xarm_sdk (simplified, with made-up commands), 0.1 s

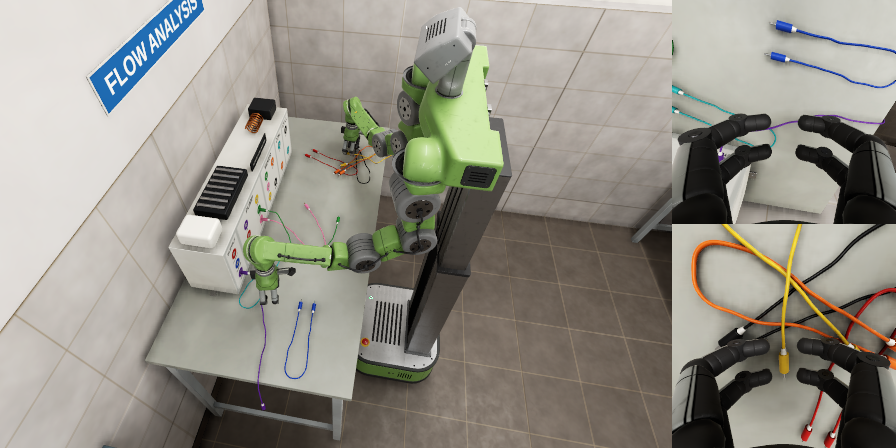R 343 -578 25, 0 1 -100, 15 99 1, 26, tips 19 -21 130, 18 21 131, -18 21 131, -18 -21 130. L 482 314 139, 0 0 -100, -24 97 0, 26, tips 18 21 130, 18 -21 131, -18 -21 131, -18 21 130. Base. Camera 163 896 1284, 11 -62 -78, -98 -17 0
right.set_servo_cartesian([343.0, -578.4, 25.4, 179.6, -0.2, 171.1])
right.set_gripper_position(178)
right.move_thumb(18.6, -21.3, 130.4)
right.move_index(18.4, 21.0, 130.8)
right.move_middle(-18.4, 21.2, 130.6)
right.move_ring(-18.4, -21.2, 130.2)
left.set_servo_cartesian([481.7, 314.2, 138.7, -180.0, -0.1, -166.0])
left.set_gripper_position(174)
left.move_thumb(18.3, 21.0, 130.4)
left.move_index(18.4, -20.8, 130.7)
left.move_middle(-18.4, -20.8, 130.5)
left.move_ring(-18.4, 20.9, 130.5)
base.move(0.0, 0.0, 0.0)

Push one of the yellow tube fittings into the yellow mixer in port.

right.set_servo_cartesian([336.2, -576.4, 0.5, 179.8, -0.1, 171.1])
right.move_thumb(18.6, -21.2, 130.4)
right.move_index(18.4, 21.5, 130.3)
right.move_middle(-18.4, 21.3, 130.5)
right.move_ring(-18.4, -21.3, 130.2)
left.set_servo_cartesian([481.8, 314.1, 138.7, -179.9, -0.1, -166.0])
left.set_gripper_position(173)
left.move_thumb(18.3, 20.6, 129.7)
left.move_index(18.4, -20.6, 130.8)
left.move_middle(-18.4, -21.0, 130.7)
left.move_ring(-18.4, 20.9, 130.7)
base.move(-0.1, 0.0, 0.0)
